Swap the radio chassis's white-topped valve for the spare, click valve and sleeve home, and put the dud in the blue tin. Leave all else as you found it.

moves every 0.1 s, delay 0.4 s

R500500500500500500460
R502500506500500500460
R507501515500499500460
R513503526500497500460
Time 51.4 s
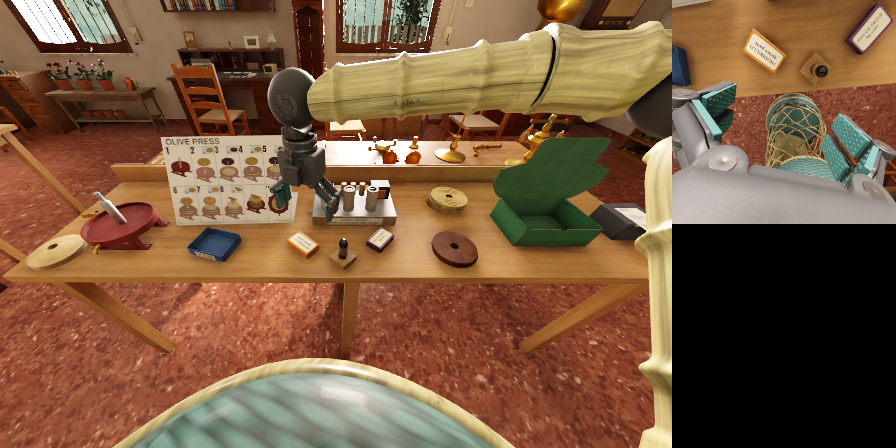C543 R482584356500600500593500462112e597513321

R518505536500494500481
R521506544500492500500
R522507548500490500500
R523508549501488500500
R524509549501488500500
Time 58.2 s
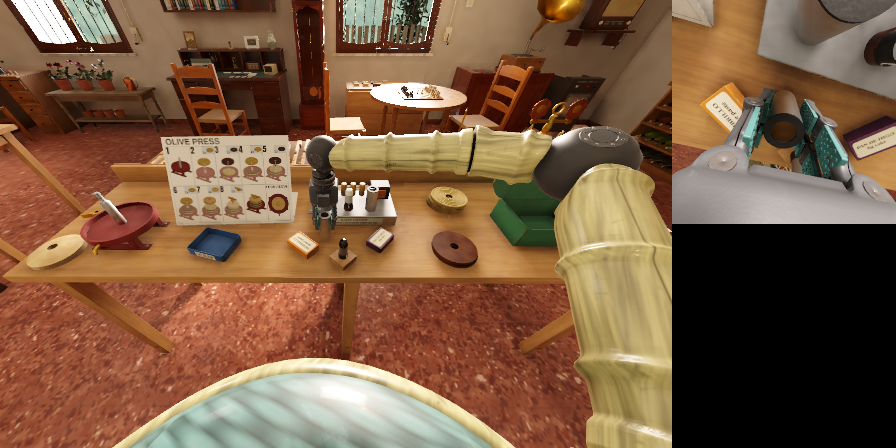C543 R490623388500600500600500500036e597545335

hold
R500501500
hold
hold
hold
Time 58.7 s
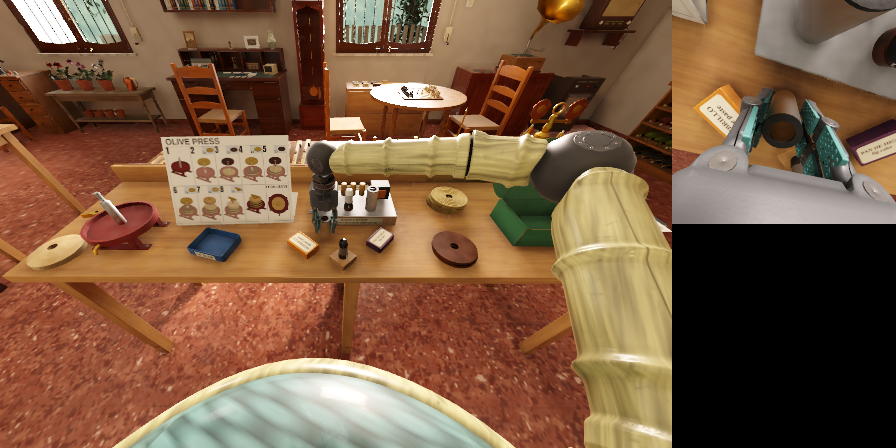C543 R490626388500600500600500500048e597547335

R500487500
R500473500500500500494
R502462502
R505456506
R515456519
R526460532
R533472541
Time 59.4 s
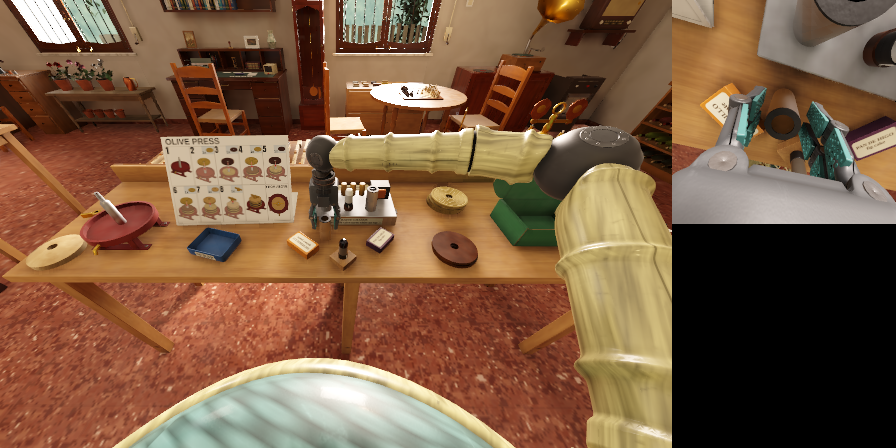C543 R490619388499600500600501500050e597542334

R535484543
R529499536
R521512526
R511525514
R504531505
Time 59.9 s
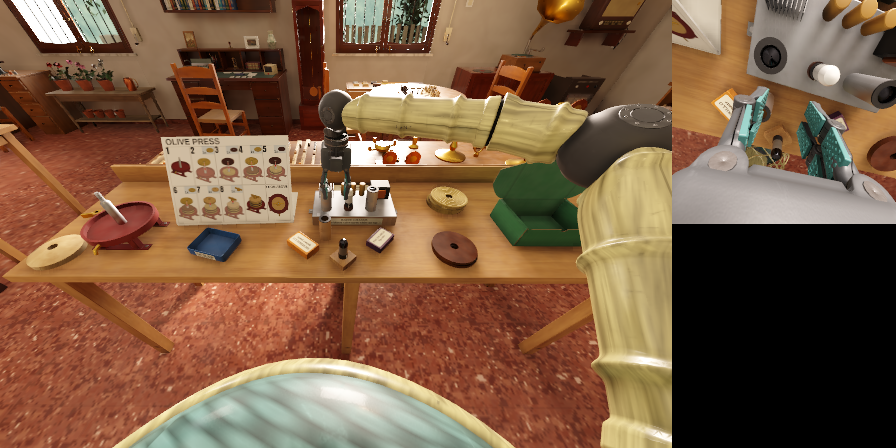C543 R502599404499600500600501500050e599537331

R500529500
R499523500501500499464
R500513500
R500505499500500500500
hold
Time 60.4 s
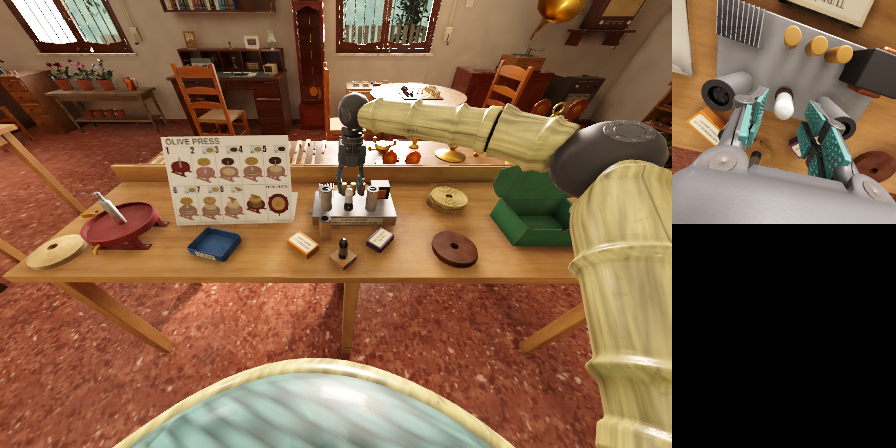C543 R510607413499600500600501500050e600543333

hold
hold
hold
hold
R500495500
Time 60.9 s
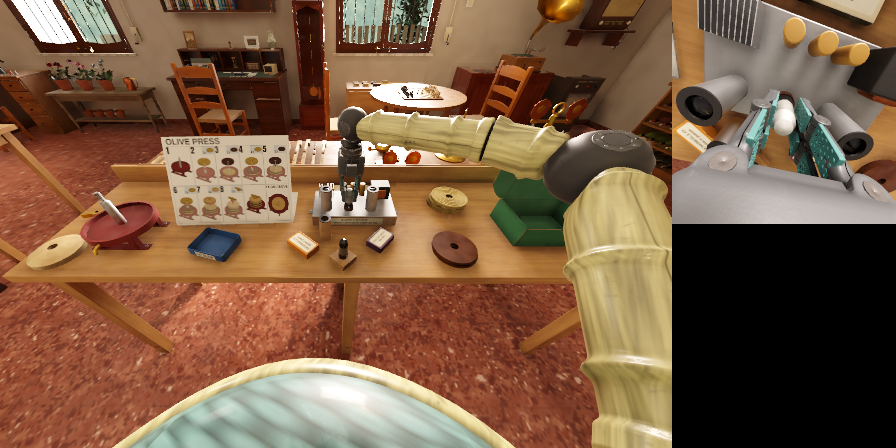C543 R510614413500600500600500500024e600546334

R500490500
R500486499
R499482499
R494478494500499500500
R486477488501498501500
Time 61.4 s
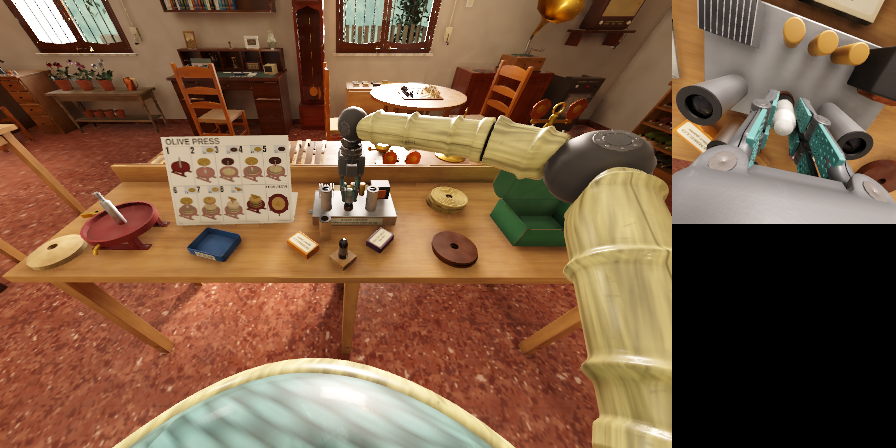C543 R510612413500600500600500500024e601545333

R473481478502494504500
R463486469503490506500
R456492465504487508500
R452495466505485509500
R449498468507483510500
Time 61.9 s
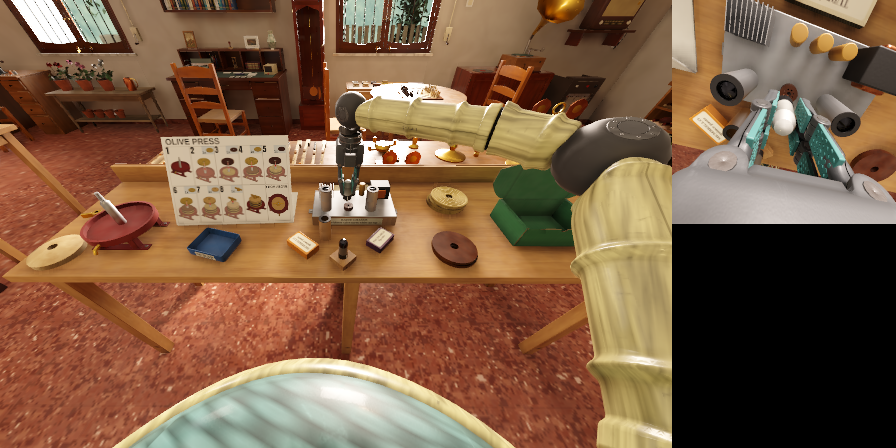C543 R506602409499600501600501502024e600539332

R447501470509482511500
R445503473510481511500
R444504476511480511500
R443505479512480510500
R442507482513481510500
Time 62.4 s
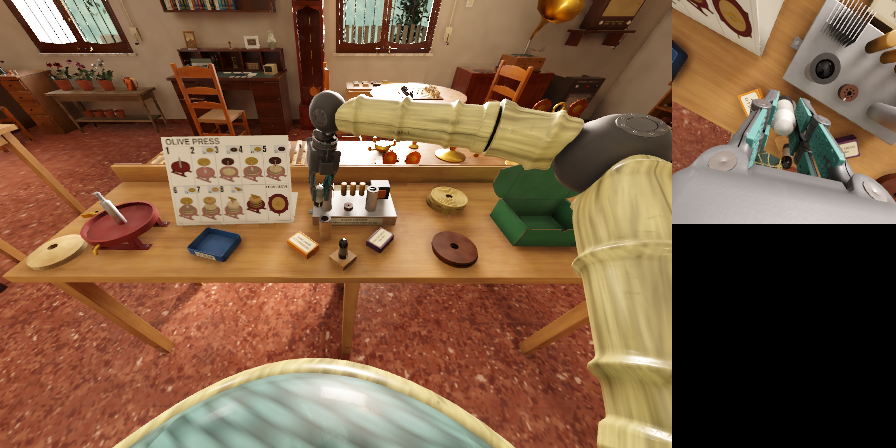C543 R483599393484598508595513527024e600540332

R441508485514481510500
R441509488515482510500
R440510492516484509500
R440512495516485508500
R441514497514487506500
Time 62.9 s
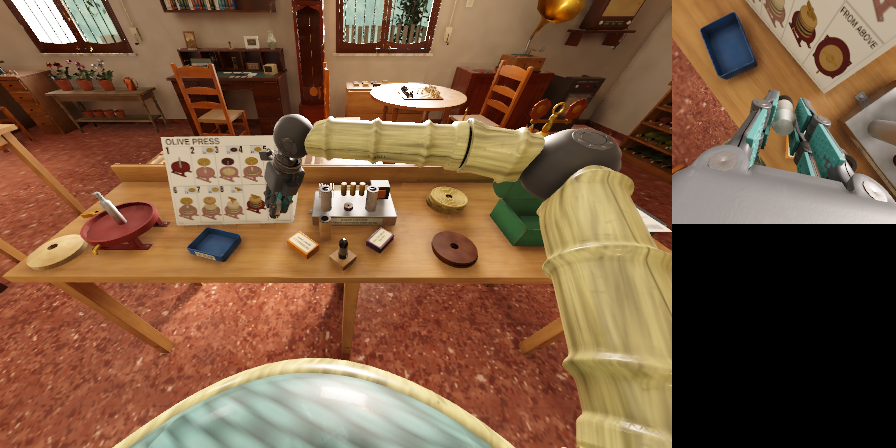C543 R449601380459589520573519565024e588549339

R443517499513489506500
R448519502511491505500e461520508
R456521503508494503500e465520506
R471520503
R484517502
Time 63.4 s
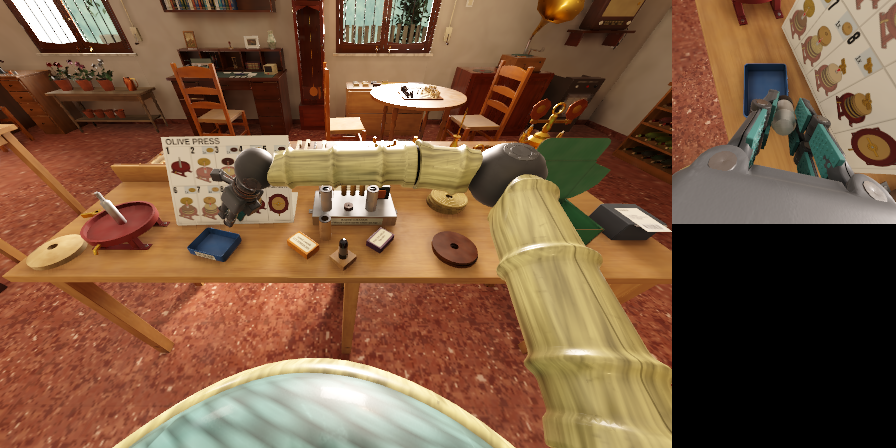C543 R417608376441576528550506587024e568557345

R494510501
hold
hold
hold
R501506499500499501500
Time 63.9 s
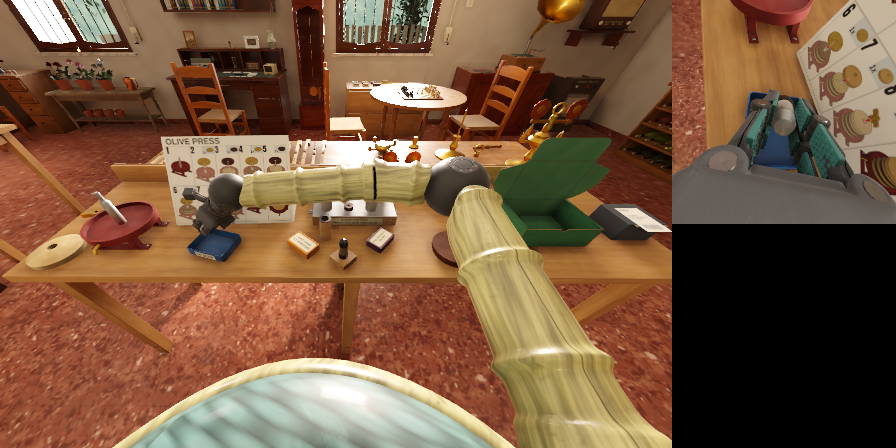C543 R401617377437571530543500590024e557563346

R502513497
R503516498
R501516499
R500515499e499512501
R500512499500500500513
